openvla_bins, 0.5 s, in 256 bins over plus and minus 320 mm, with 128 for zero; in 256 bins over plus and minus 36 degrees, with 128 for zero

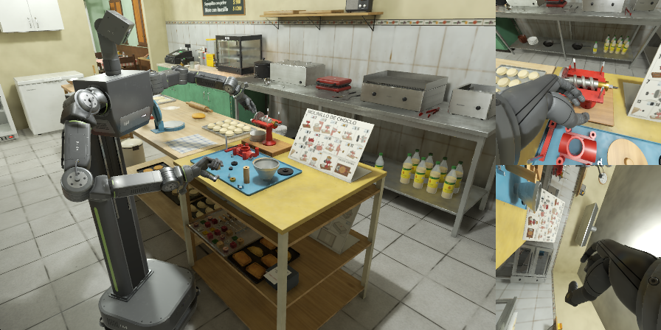R -98 24 1246, 97 23 -10, 24 -77 59, 26, tips 13 13 91, 13 66 91, 6 37 62, -8 34 55, -18 33 50. L 32 -307 1874, 48 88 0, -33 18 -93, 20, tips 13 -23 104, 20 -56 105, 6 -56 106, -8 -34 55, -18 -32 50. Base. Camera 765, -3 -91 -42

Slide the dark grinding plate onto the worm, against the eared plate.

128 128 128 128 128 128 84 128 128 128 128 128 128 128 128 128 128 128 128 128 128 128 149 154 97 156 189 155 63 128 128 128 128 128 128 128 128 128 128 128 128 128 128 128 128 128 128
